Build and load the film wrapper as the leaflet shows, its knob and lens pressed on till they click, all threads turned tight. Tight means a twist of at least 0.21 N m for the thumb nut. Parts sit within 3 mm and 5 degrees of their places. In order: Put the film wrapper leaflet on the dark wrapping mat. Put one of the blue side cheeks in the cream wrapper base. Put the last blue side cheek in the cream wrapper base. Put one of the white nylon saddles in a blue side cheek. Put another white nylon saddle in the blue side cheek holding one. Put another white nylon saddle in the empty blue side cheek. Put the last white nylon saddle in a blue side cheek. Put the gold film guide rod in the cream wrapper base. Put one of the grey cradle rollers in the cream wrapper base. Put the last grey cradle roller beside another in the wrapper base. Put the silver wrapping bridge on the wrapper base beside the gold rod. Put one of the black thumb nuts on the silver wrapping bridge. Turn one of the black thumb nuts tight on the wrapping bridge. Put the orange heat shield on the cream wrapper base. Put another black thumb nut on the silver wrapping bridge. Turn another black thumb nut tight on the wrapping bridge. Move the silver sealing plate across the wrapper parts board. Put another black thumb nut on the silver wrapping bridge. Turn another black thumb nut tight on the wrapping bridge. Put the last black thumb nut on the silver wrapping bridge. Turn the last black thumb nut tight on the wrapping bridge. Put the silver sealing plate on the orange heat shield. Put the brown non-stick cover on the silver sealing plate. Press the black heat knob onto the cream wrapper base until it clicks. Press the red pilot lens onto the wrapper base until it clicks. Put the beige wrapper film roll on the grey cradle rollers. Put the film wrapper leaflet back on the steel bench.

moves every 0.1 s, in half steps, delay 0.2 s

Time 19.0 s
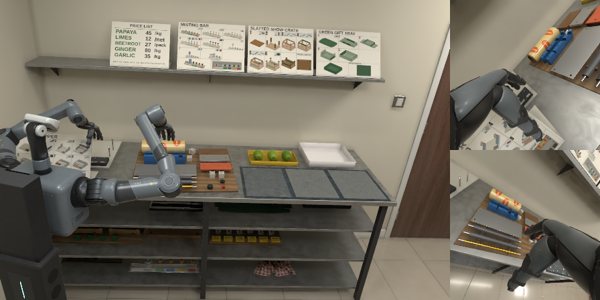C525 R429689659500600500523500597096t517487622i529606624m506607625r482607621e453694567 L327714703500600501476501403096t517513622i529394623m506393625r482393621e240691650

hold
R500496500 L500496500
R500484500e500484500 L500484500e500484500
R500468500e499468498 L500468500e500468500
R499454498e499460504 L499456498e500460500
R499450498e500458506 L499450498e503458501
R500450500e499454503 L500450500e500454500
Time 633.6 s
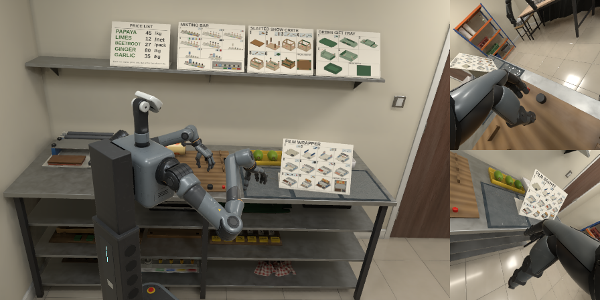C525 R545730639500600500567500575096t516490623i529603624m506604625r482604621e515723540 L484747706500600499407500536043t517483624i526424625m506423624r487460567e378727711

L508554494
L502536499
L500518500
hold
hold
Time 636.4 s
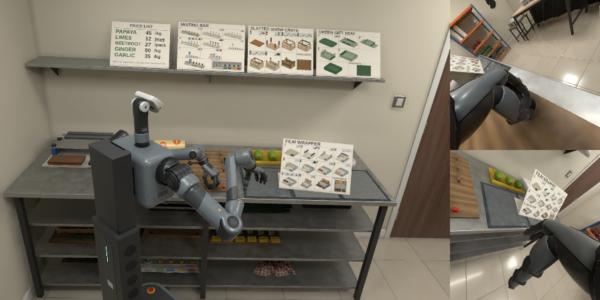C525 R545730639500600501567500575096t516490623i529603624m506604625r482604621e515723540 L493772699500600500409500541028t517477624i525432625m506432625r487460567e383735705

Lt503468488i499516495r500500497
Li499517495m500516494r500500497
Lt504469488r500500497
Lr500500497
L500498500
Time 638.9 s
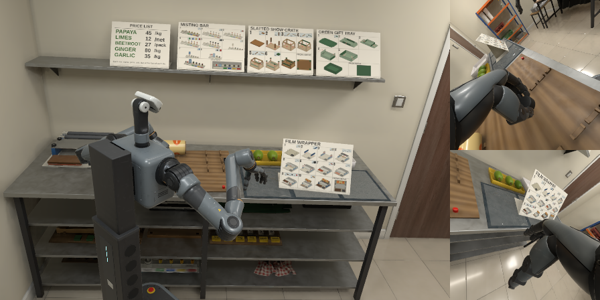C525 R545730639500600501567500575096t516490623i529603624m506604625r482604621e515723540 L415745724502600501401501511024t517473623i525433624m506433624r487458557e323723681

L378500537500486503500
L378502537498486501500
L375502537498486501500
L375502537500486503500
L375502537500484503500
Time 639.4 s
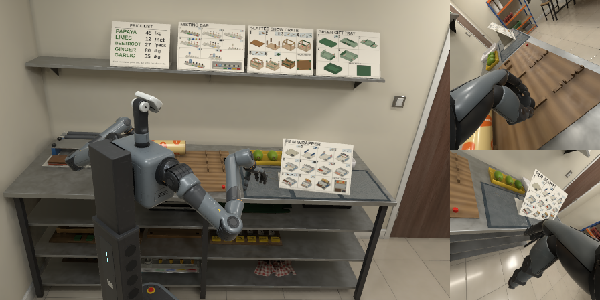C525 R545730639500600501567500575096t516490623i529603624m506604625r482604621e515723540 L382745734501600501400501498024t517473623i525433624m506433624r487458557e316724664

L375502537498484501500
L377500536498486501500
L377500536500486503500
L377502539500486503500
L375502537500486503500
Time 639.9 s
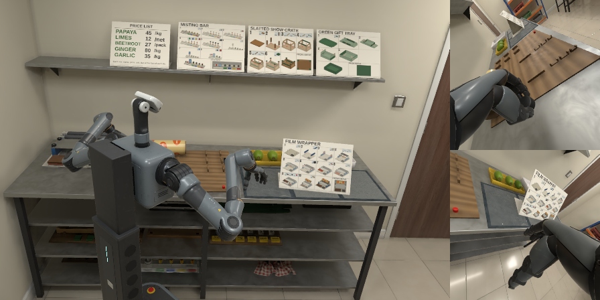C525 R545730639500600501567500575096t516490623i529603624m506604625r482604621e515723540 L349745744501600500401501485024t517473623i525433624m506433624r487458557e314723660

L377500536501486502500e493470526
L378504534501484502500e492466532
L392518532500486503500
L408536526500490503500
L439554516501492502500
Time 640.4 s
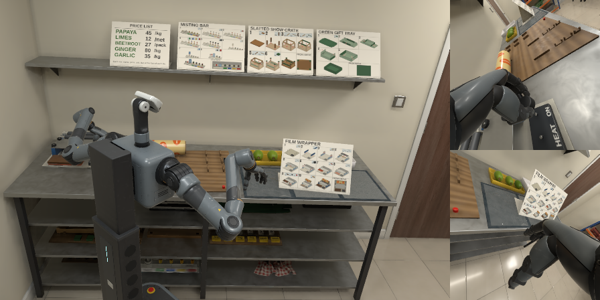C525 R545730639500600501567500575096t516490623i529603624m506604625r482604621e515723540 L317746754501600500404501472024t517473623i525433624m506433624r487458557e313717666

L468564508
L487554503
L497536500
L500518497
hold
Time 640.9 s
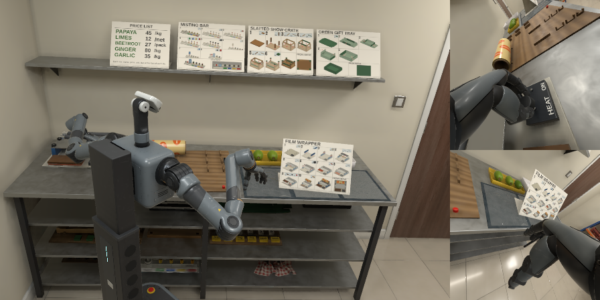C525 R545730639500600501567500575096t516490623i529603624m506604625r482604621e515723540 L306759757501600500405501468024t517473623i525433624m506433624r487458557e315716672

hold
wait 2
E508500
L500500500 E531500
E564500
E596500
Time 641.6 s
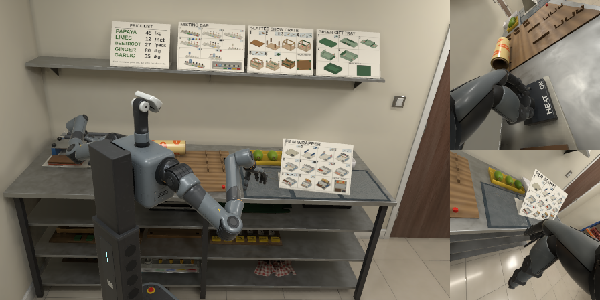C525 R545730639500600501567500575096t516490623i529603624m506604625r482604621e515723540 L306761757500600500405500468024t517473623i525433624m506433624r487458557e315717672

E616500
E618500
E602500
E571500
hold
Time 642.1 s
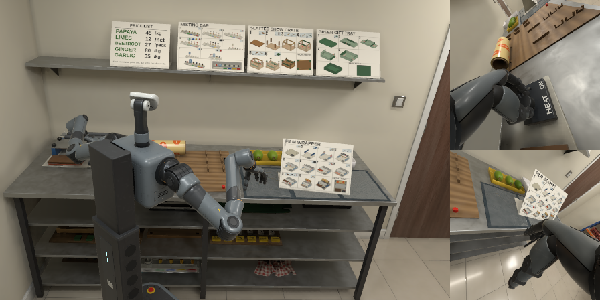C525 R545730639500600501567500575096t516490623i529603624m506604625r482604621e515723540 L306761757500600500405500468024t517473623i525433624m506433624r487458557e315717672

hold
hold
hold
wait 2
L500500500
L496506502
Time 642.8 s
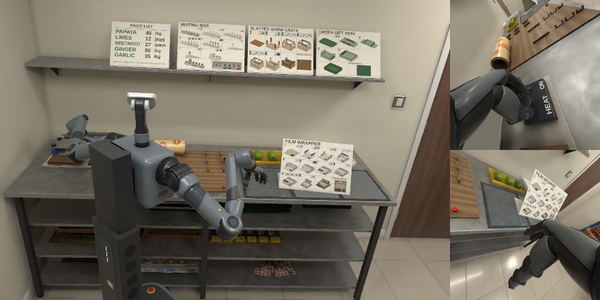C525 R545730639500600501567500575096t516490623i529603624m506604625r482604621e515723540 L306761757500600500405500468024t517473623i525433624m506433624r487458557e315717672

L492512502498500498500
L494510500
L498504500
hold
hold
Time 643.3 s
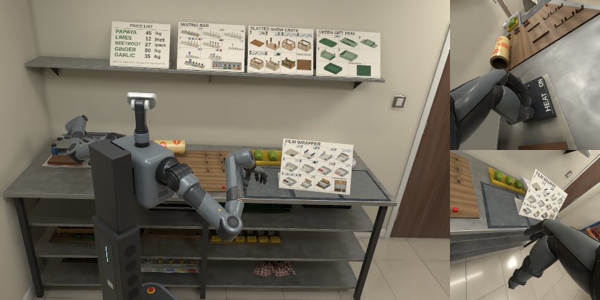C525 R545730639500600501567500575096t516490623i529603624m506604625r482604621e515723540 L305762757501600499405501468024t517473623i525433624m506433624r487458557e316717673

hold
hold
L500506500
L500510500502500500500
L500510500
L500508500
